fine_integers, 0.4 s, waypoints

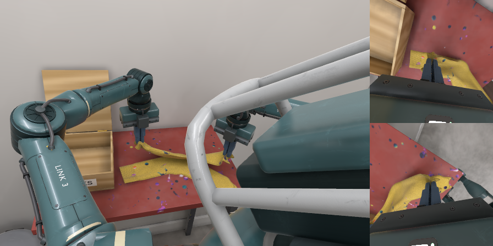R 472 -102 99, 1 0 -100, -67 -74 -1, 2. L 552 176 99, 0 -1 -100, 25 -97 1, 3. Base. Camera -80 198 631, 79 -21 -58, -18 -98 11
47240,-10193,9940,-29289,11275,-105,230,55246,17639,9855,31090,3967,-11,343,0,0,0

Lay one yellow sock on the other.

43422,-8998,5397,-29207,11523,-52,0,51450,18796,5193,31097,3976,-71,0,-9,-10,-1
